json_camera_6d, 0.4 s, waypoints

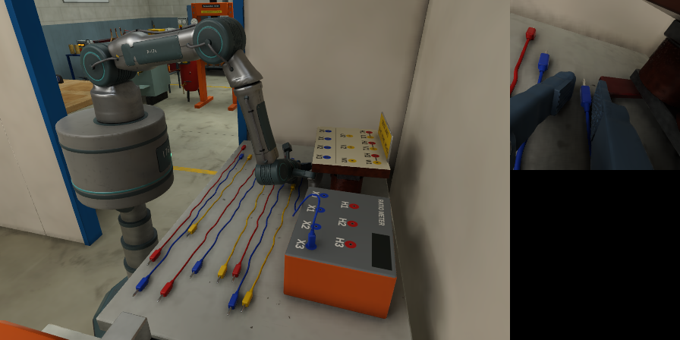R 183 -11 1124, 54 -7 84, 83 16 -53, 27. Base. Camera 532, -2 -89 -46
{"arm": {"position": [0.183, -0.011, 1.124], "rotation": [0.095, -0.985, -0.144, 0.835, 0.158, -0.528], "gripper": 0.027}, "base": [0.000, 0.000, 0.000]}

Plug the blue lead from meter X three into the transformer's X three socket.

{"arm": {"position": [0.182, -0.011, 1.123], "rotation": [0.091, -0.984, -0.150, 0.834, 0.158, -0.528], "gripper": 0.027}, "base": [0.000, 0.000, 0.000]}
